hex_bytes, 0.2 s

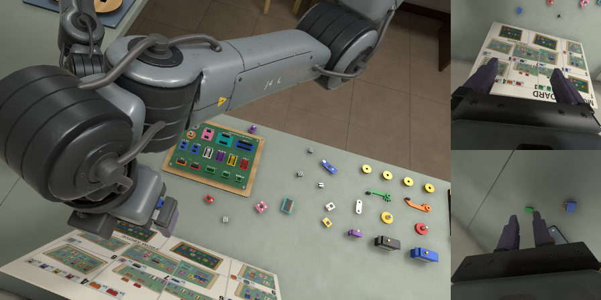R -301 615 335, -39 91 -13, 70 38 60, 27. L -93 378 93, 0 100 0, 96 0 -29, 94. Base. Camera 703, 7 89 45, 100 -8 0

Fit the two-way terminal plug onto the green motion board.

7DC80188F90A896402B70800800800800800800000800800800
